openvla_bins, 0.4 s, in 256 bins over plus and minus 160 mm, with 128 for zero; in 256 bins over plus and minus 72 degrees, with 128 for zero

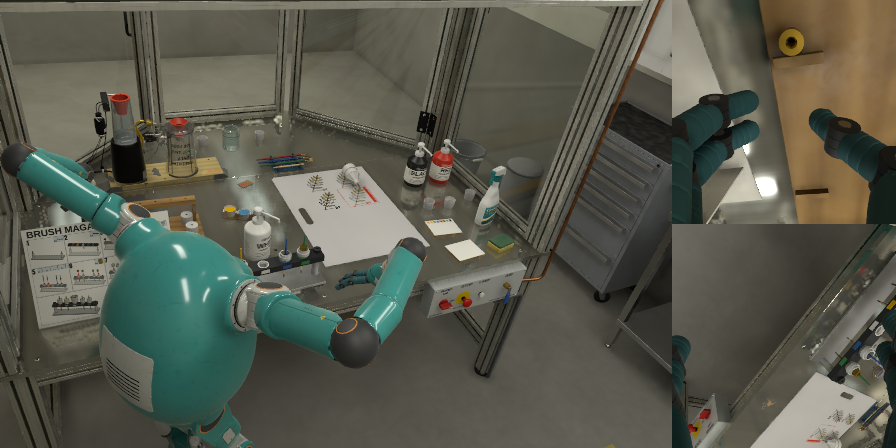R 74 196 1443, -41 55 72, -81 -59 -1, 126, tips 0 -75 146, 12 74 147, -12 74 147. L -818 36 1890, -7 83 56, -17 -56 81, 34, tips 0 26 145, 12 -25 147, -12 -25 147. Base. Camera 1334, 11 -81 -58

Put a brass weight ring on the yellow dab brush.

128 128 128 128 128 128 255 128 128 128 128 128 128 128 128 128 108 140 133 130 128 132 69 128 128 128 128 128 128 128 128 128 128 128 128
